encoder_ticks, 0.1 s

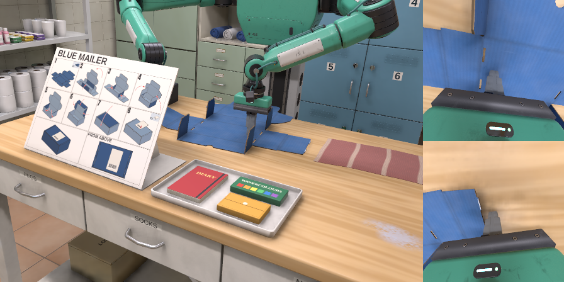R joints 80 48 -105 95 -99 69 48, 583 -287 18, -1 0 -100, 2 -100 0, 0. L joints 86 22 -114 91 85 -65 -109, 577 74 15, -1 0 -100, 1 -100 0, 0. Torso joints 661. Base. Camera 1708 418 468, -85 -36 -39, -41 91 4
2962,2595,848,3132,923,2829,2598,0,3021,2300,756,3081,3019,1310,810,0,661,0,0,2048

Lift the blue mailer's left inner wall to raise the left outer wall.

2960,2584,849,3132,920,2830,2611,0,3015,2298,753,3074,3014,1315,809,0,660,0,0,2048
